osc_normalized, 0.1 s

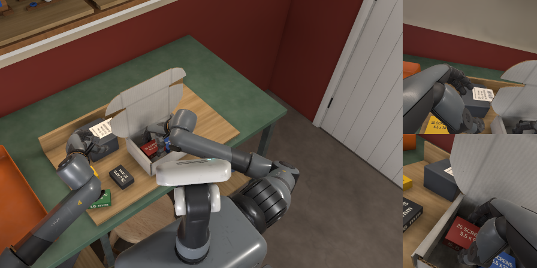R 574 -209 68, -3 20 -98, 100 9 -1, 47, tips 16 14 124, 26 77 125, 6 78 124, -14 43 57. L 586 -14 214, 25 -72 -65, -94 -33 0, 59, tips 16 -9 123, 27 -84 125, 6 -85 125, -13 -40 67. Base. Camera -198 208 1167, 50 -41 -76, -58 -81 6

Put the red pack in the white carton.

[0.001, 0.001, -0.057, 0.000, 0.000, 0.000, 0.33, 0.000, 0.000, 0.000, 0.000, 0.000, 0.000, 0.000, 0.000, 0.000, 0.000, 0.000, 0.000, 0.000, 0.000, 0.000, 0.000, 0.000, 0.000, -0.24, 0.000, 0.000, 0.000, 0.000, 0.000, 0.000, 0.000, 0.000, 0.000, 0.000, 0.000, 0.000, 0.000, 0.000, 0.000]
